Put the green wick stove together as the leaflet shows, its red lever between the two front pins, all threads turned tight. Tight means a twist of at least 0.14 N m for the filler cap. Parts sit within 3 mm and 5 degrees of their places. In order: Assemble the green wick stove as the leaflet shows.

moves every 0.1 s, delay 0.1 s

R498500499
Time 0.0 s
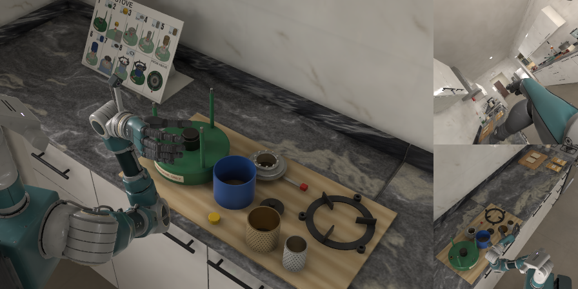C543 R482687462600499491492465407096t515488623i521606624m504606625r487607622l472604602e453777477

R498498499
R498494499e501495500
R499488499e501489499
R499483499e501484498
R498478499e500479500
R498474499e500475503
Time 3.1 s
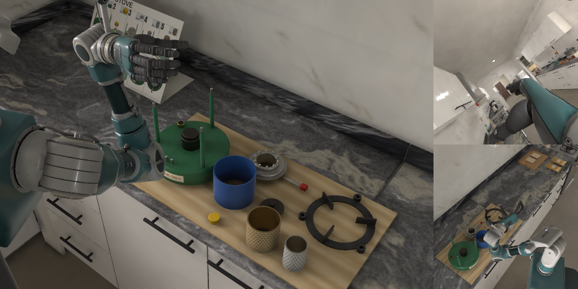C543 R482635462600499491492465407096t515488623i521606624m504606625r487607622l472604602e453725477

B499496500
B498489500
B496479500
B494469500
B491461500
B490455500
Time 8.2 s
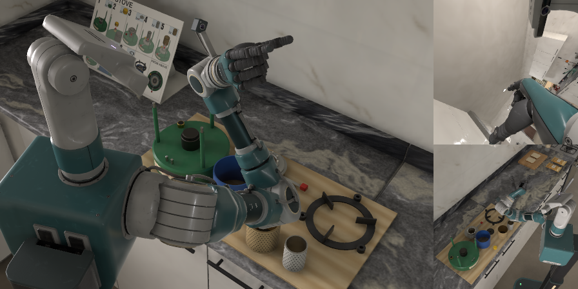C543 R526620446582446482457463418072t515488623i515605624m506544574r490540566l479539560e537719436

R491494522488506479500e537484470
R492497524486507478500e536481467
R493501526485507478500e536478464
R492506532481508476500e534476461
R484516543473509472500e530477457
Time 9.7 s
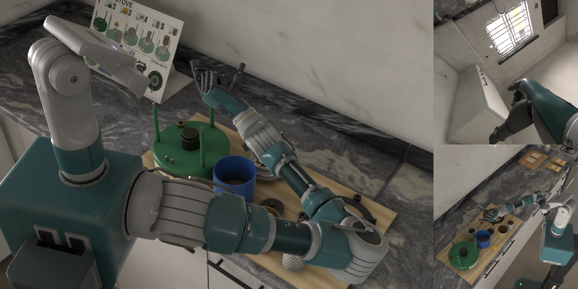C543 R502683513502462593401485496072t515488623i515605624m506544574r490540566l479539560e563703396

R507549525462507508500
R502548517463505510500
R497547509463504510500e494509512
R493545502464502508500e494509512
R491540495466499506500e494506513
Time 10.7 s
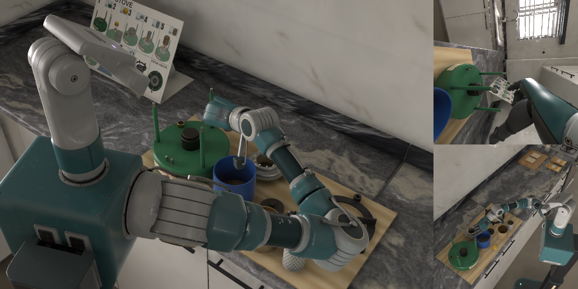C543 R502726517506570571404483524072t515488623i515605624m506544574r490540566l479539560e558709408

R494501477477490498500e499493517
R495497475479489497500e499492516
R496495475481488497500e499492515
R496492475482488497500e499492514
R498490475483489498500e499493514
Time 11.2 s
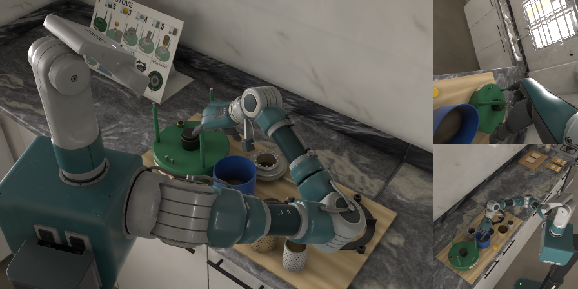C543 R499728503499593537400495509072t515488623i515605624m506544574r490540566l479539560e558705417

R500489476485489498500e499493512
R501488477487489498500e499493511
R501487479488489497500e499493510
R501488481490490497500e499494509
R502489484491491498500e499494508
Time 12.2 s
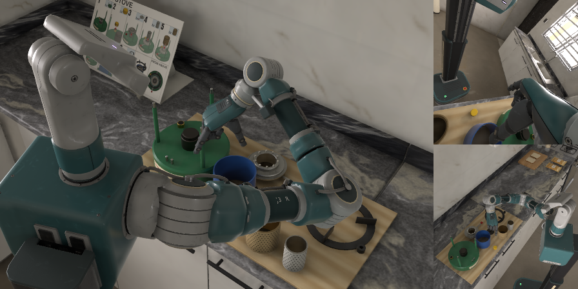C543 R502718484499600502403500477072t515488623i515605624m506544574r490540566l479539560e557699426

R500497496
hold
hold
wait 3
R497499499
hold
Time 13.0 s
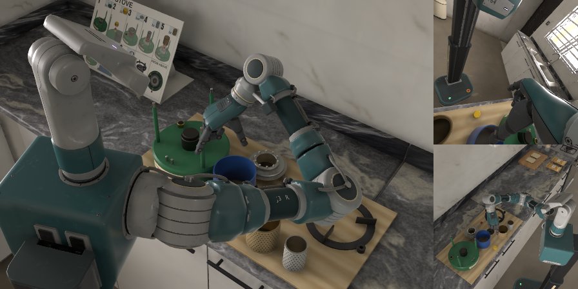C543 R502717483500600500403500475072t515488623i515605624m506544574r490540566l479539560e557699426

R497499499
hold
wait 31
R497506499500499500500t500501500i500499500
R496512498500498500500t500503501i500496501
R496519498500497500500i500494502
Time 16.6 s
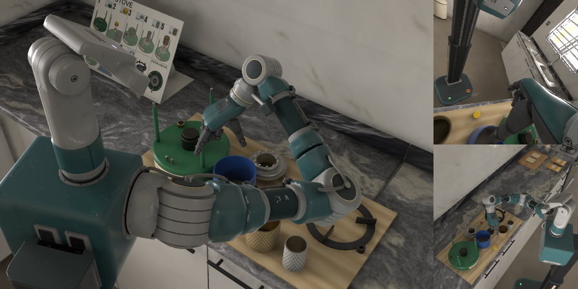C543 R502718483500600500403500474071t515489623i515605624m506544574r490540566l479539560e557699426

R496523499500497500500t500506501
R495527499500496500500t500507502i500492502r500500499
R495528498500496500500t500503500i500497500
R495529498500496500500t500502500i500498500
R495529498500496500500t500510501i500492501m500500498r500501499l500500499
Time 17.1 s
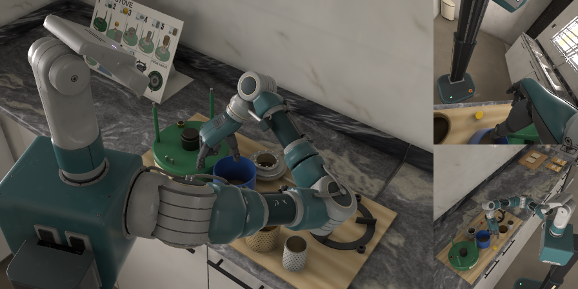C543 R500733482500600500405499468059t515495625i515596626m506544574r490540566l479539560e555705424

R495529499500496499500t500500499i500500499m500499500r500501500l501500500
R496529499500496499500t500503499i500498499m500500501r500500501
R497527499501497500500t500500499i500501499m500500501r500500501l500500501
R497527498501497500500t500504500i500496500
R497527499500496500500t500506500i500495500
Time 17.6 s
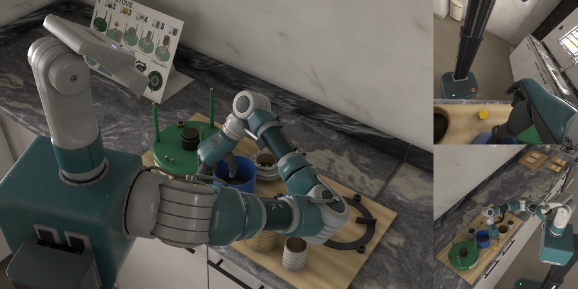C543 R499747482500600500408500462052t515501624i515592625m506544574r490540566l479539560e552711423

R497527499500496500500
R497527500500496500500t500505500i500496500
R497527499500496500500t500505500i500495500
R498527499500496500500t500505500i500495500
R498527499500497500500t500505500i500495500
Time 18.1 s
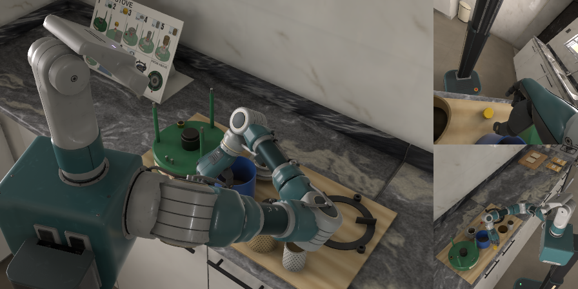C543 R498762482500600500411499455040t515509624i515584625m506544574r490540566l478539560e549715423

R498525499500497500500t500504500i500495500
R498521499501497499500t500504500i500495500
R498515499t500503500i500496500
R499510499500499500500t500504500
R499505499500499500500t500504500i500495500l500500499
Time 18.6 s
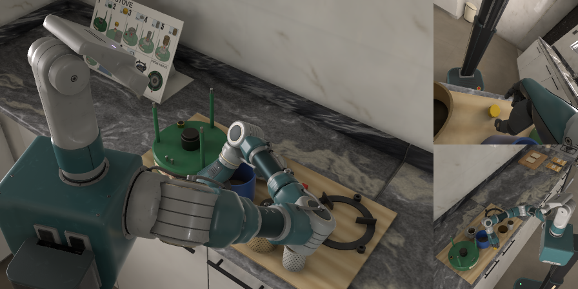C543 R498771482500600500412500452032t515514624i515578625m506544574r490540566l478539560e547718423

R499502499t501513499i501486498m500500497r500500497l501500497
Rt500501500i500499500m500499500r499500500l501500500
Ri500504500m500500501r500500501
Ri499508501
hold
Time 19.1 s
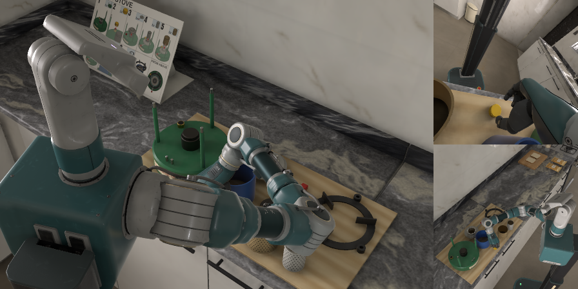C543 R498772482500600500413500451027t515517624i515576625m506543574r490540566l479539560e546719423

hold
R500511500
R500522500500501500500
R499526499
R499521500
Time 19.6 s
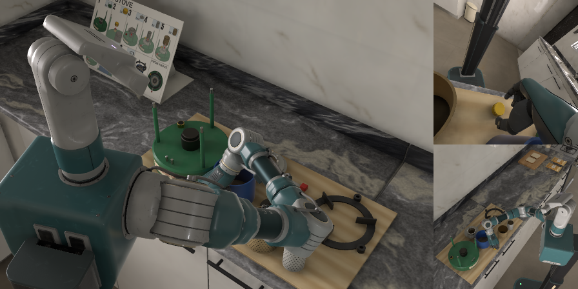C543 R498779482500600500412500452029t515517624i515577626m506544574r490540566l479539560e545721423

R499512499
hold
hold
Rt500504500i500497500
Rt500509500i500491500
Rt500512500i500487500
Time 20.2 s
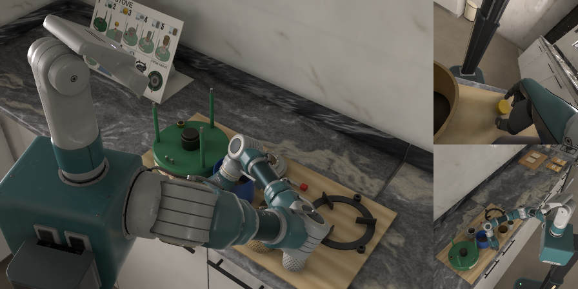C543 R498782482500600500412500452026t515518624i515576626m506544574r490540566l479539560e544722423

Rt500511500i500487500
Rt500510500i500494500
Rt500502499i501495498m500500499r500500499
Rt501506498i502491497m500500497r500500497l500500498
Rt501510497i502487496
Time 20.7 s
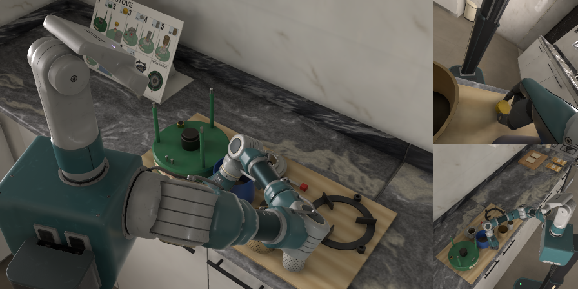C543 R498782482500600500412500452015t515525625i515568626m506544574r490540566l479539560e544722423

Rt501512497i501489497m500500497r500500497l501500497
Rt501513497i501488497m500500497r500500497
Rm500500497r500500497l501501497
Rm500500497r500500497
hold
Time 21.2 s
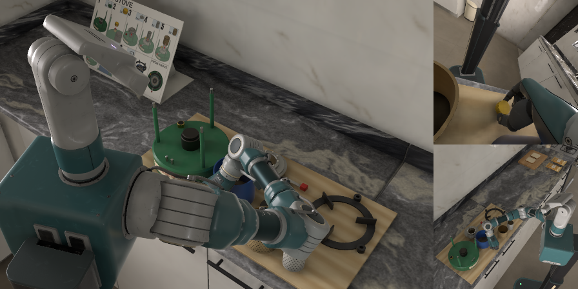C543 R498782482500600500412500452015t515525624i515566625m506544570r490540562l479539556e544722423

R499498499m500500497r500500497l500500498
R499489499500502500500
R499477500500505500500
R499463500500509500500m500500497r499501498l500501498
R499454499500511500500e516484494
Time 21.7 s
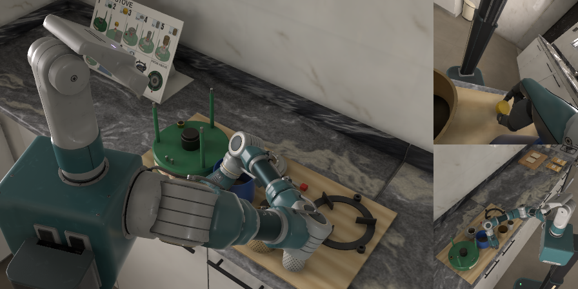C543 R498776482500600500410500456015t515525624i515566625m507544566r491540558l479540553e546720421

R499449499500512500500
R499447499500513500500m500501499r500501499l500501499
R498447501500514500500
R497447504500514500500
R495448510500515500500r500502499
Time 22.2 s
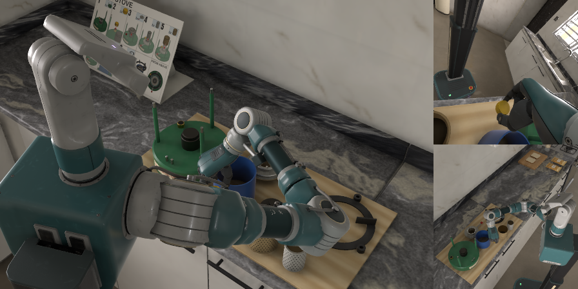C543 R498750483500600500403500477015t515525624i515566625m507545563r490542556l478542551e554711419

R493450516500516500500
R491454524500517500500
R489459531500518500500
R486468539500519500500
R484477544500518500500
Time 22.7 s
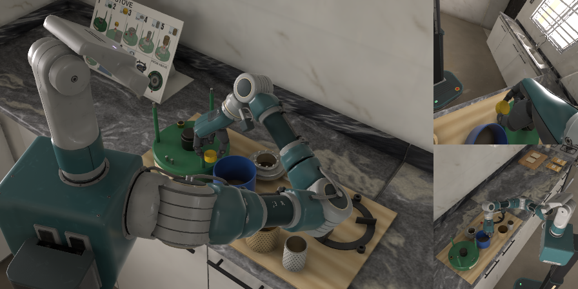C543 R495726494500600500400500507015t515525624i515566625m507545563r490543556l478542551e552705430

R483485547500516500500
R483492549501515500500
R482498550501514500500
R482501550501514499500
R482503550501513499500
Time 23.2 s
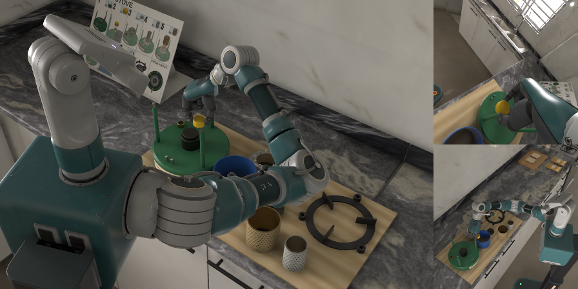C543 R486721520499600499406500534015t515525624i515566625m507545563r490543556l478542551e540701447

R482505550501513499500
R483508550501514500500e471489527
R483512549501515500500
R484518547501516499500
R484525544501516499500
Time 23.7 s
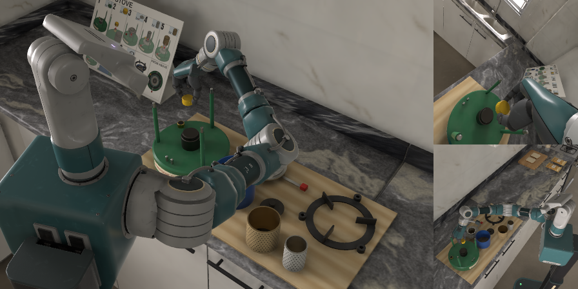C543 R479724543499600498416500554015t515525624i515566625m507545563r490543556l478542551e527697459

R486532540502517499500
R488539534502517499500
R491546526501517499500
R493550519501516499500
R495549511501514499500
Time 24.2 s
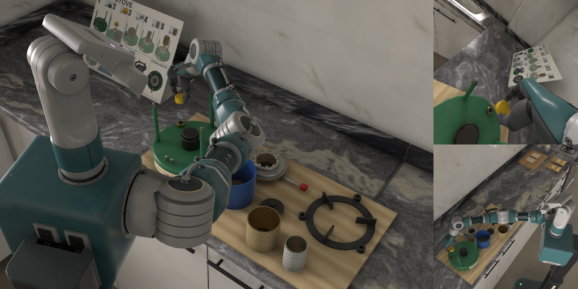C543 R472741563499600499435501576015t515525624i515566625m507545563r490543556l478542551e510697467

R497543505501512499500
R499531501501508499500
R500520499501505500500
R499510499
R499505498501501500500
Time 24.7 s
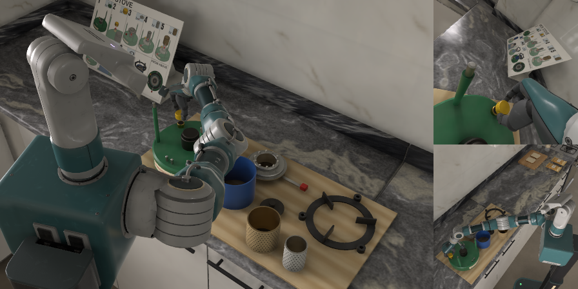C543 R471760566499600499451500587015t515525624i515566625m507545563r490543556l478542551e501702467

R498501498
R499500498
hold
hold
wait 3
R499499497
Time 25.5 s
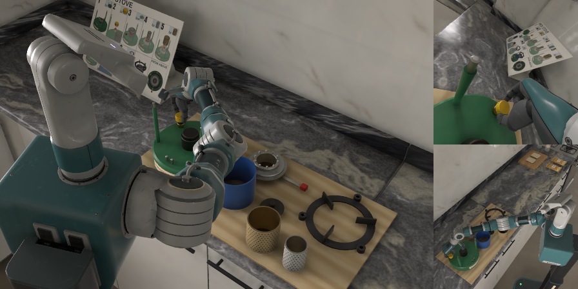C543 R471761567499600500451500587015t515525624i515566625m507545563r490543556l478542551e502703466

hold
hold
hold
hold
R499501498
R499503497
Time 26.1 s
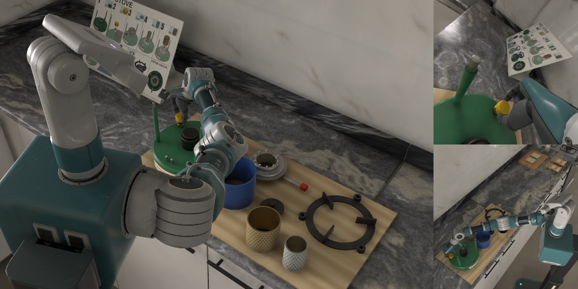C543 R471761566499600500451500587015t515525624i515566625m507545563r490543556l478542551e502703466

R499505497
R499505497
R498505497
R498505497
R498506498
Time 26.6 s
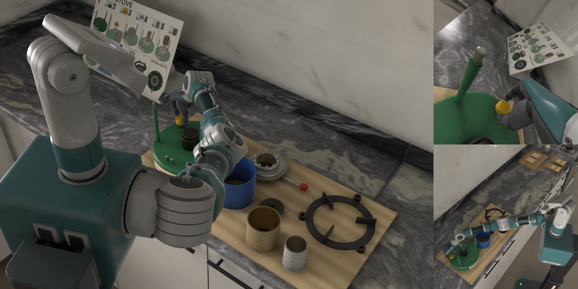C543 R471764566499600500451500587015t515525624i515566625m507545563r490543556l478542551e502704466

R499506498
R499499498
hold
hold
hold
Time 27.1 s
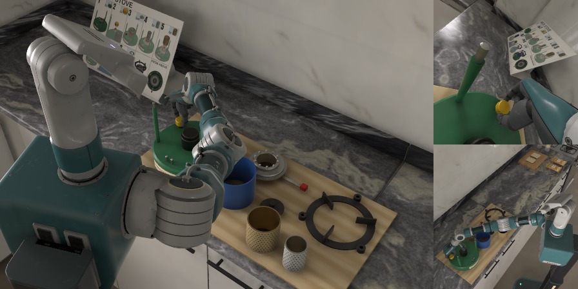C543 R471765566499600500451500587015t515525624i515566625m507545563r490543556l478542551e501704466

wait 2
R499499498
R499493498
R498488498
R498488499
hold
R499497499
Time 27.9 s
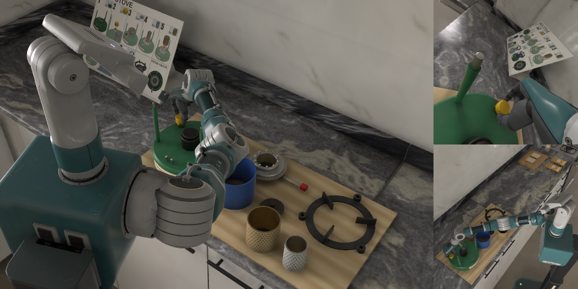C543 R471761566499600500451500587015t515525624i515566625m507545563r490543556l478542551e503704466

hold
hold
R498499498
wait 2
R499500498
R499502498
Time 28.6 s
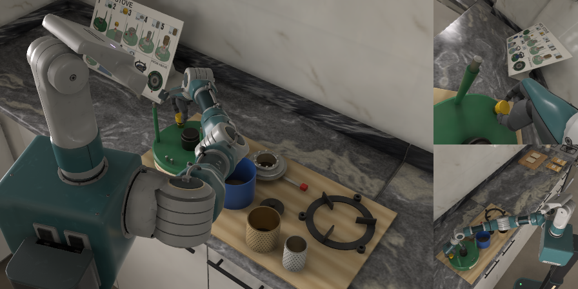C543 R471761566499600500451500587015t515525624i515566625m507545563r490543556l478542551e503704466

R498504498
R497505499
R497505499
R498505499
R499505498
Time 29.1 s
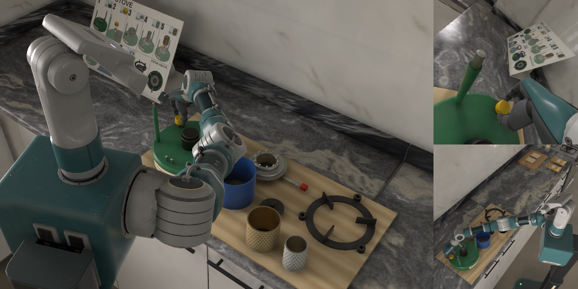C543 R471763566499600500451500587015t515525624i515566625m507545563r490543556l478542551e501704466

R499505498
R499505498
R499504498
hold
hold
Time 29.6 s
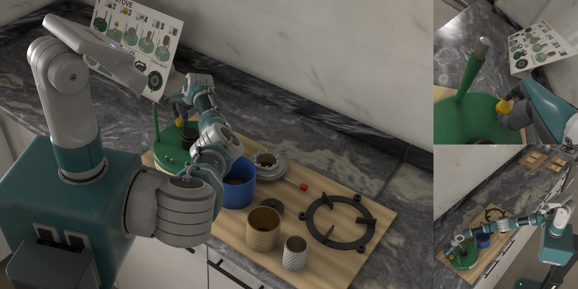C543 R471766566499600500451500587015t514526624i515567625m507545563r490543556l478542551e500704466

Rt501511497i502489497m500500501
Rt500500499i500500499m500500502r500499501l500500501
Rt500495500i501505500m500500503r500499502l500499502
R498500498t495496500i504504500r500499503
Rt489499500i511500500m500500502l501499502
Rt484505500i515495500m500500502r500500502l501500502
Rt485508500i514492500
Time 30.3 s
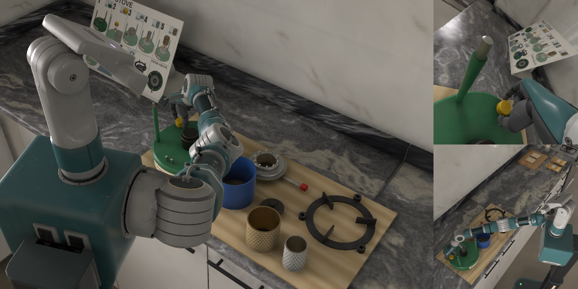C543 R471766566499600500451500587021t510522624i520570625m507545566r490542558l478541553e499704466

Rt493510500i507491500m500500502r500500501
Rt503511500i499489499r500500501l500500501
Rt510513499i493487497
Rt512509500i493490497r500500501
Rm500500501
